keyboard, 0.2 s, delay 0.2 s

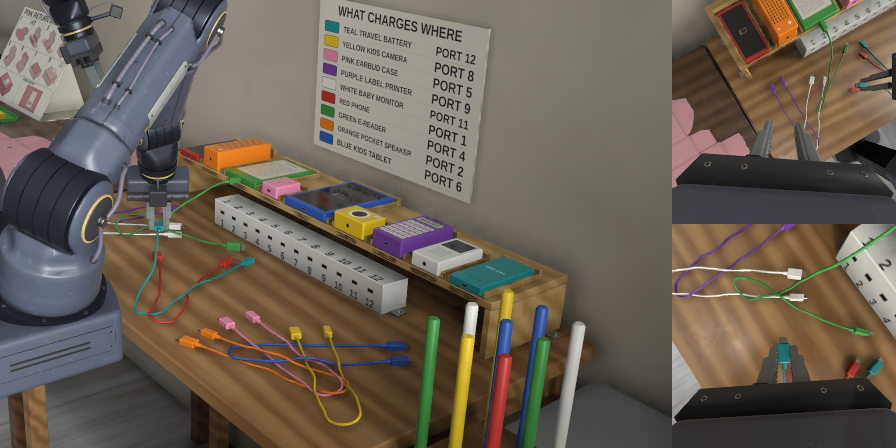R -303 623 1609, -7 93 37, 98 0 18, 16. L -458 434 1844, 34 94 3, 9 0 -100, 30. Base. Camera 696, 2 35 94, 100 -5 0

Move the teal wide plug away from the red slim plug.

R> a29 f18 s5 q10 x16
